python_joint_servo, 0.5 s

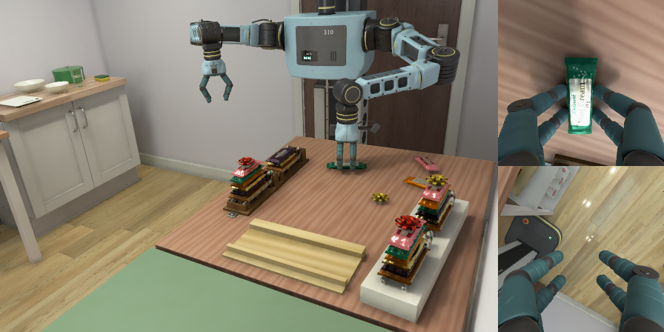R joints 103 68 -93 116 -81 96 -79, 418 -271 171, 0 0 -100, 61 -79 -1, 44, tips 19 -30 131, 19 31 132, -19 29 131, -19 -29 131. L joints 70 51 -81 99 -103 85 66, 478 228 14, 0 0 -100, 95 32 0, 30, tips 18 22 131, 19 -24 131, -19 -24 131, -19 22 131. Torso joints 642. Base. Camera 1586 605 544, -76 -50 -41, -52 85 -8
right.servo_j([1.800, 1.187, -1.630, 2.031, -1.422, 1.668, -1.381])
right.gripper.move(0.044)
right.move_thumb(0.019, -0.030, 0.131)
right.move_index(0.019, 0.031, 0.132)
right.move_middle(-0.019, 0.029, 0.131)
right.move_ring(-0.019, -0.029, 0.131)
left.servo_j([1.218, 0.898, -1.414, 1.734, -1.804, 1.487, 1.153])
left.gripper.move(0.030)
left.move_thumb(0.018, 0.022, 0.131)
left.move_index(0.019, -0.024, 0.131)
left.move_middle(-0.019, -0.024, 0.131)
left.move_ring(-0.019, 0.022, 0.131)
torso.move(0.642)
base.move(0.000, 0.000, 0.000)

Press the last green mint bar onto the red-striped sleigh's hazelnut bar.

right.servo_j([1.801, 1.190, -1.630, 2.033, -1.421, 1.669, -1.381])
right.move_index(0.019, 0.030, 0.131)
right.move_middle(-0.019, 0.030, 0.131)
left.servo_j([1.325, 0.848, -1.370, 1.728, -1.730, 1.609, 0.883])
left.gripper.move(0.015)
left.move_thumb(0.018, 0.015, 0.129)
left.move_index(0.019, -0.010, 0.127)
left.move_middle(-0.019, -0.011, 0.127)
left.move_ring(-0.019, 0.010, 0.127)
